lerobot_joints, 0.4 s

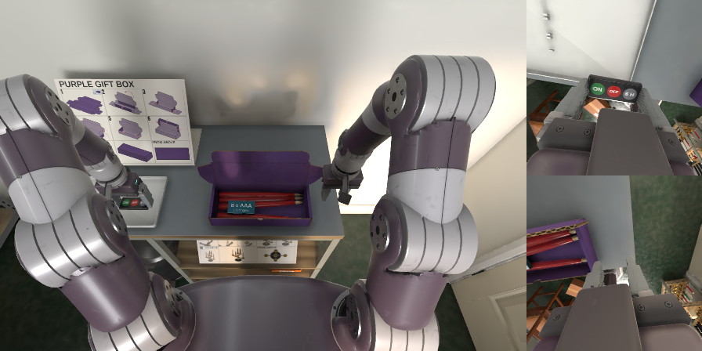R joints 3 30 6 121 1 23 -4, 401 -203 117, 0 1 -100, 0 -100 -1, 40. L joints 30 33 12 108 -1 26 -29, 388 383 98, 0 1 -100, 0 -100 -1, 84. Torso joints 707. Base. Head 0 55. Camera 14 1 772, 57 0 -82, 0 -100 0
{"right_j1.pos": 2.8, "right_j2.pos": 30.1, "right_j3.pos": 5.7, "right_j4.pos": 121.0, "right_j5.pos": 1.3, "right_j6.pos": 22.9, "right_j7.pos": -4.1, "right_grip.pos": 43, "left_j1.pos": 30.3, "left_j2.pos": 33.4, "left_j3.pos": 12.4, "left_j4.pos": 107.5, "left_j5.pos": -1.4, "left_j6.pos": 26.2, "left_j7.pos": -29.1, "left_grip.pos": 89, "t1.pos": 707.3, "forward.pos": 0.0, "left.pos": 0.0, "turn_left.pos": 0.0, "pan.pos": 0.0, "tilt.pos": 55.0}

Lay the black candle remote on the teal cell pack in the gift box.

{"right_j1.pos": 2.8, "right_j2.pos": 28.3, "right_j3.pos": 9.5, "right_j4.pos": 118.9, "right_j5.pos": 1.4, "right_j6.pos": 23.0, "right_j7.pos": -4.3, "right_grip.pos": 43, "left_j1.pos": 12.9, "left_j2.pos": 31.6, "left_j3.pos": 10.5, "left_j4.pos": 117.3, "left_j5.pos": -0.5, "left_j6.pos": 20.4, "left_j7.pos": -12.5, "left_grip.pos": 82, "t1.pos": 708.4, "forward.pos": 0.1, "left.pos": 0.0, "turn_left.pos": 0.0, "pan.pos": 0.1, "tilt.pos": 55.1}
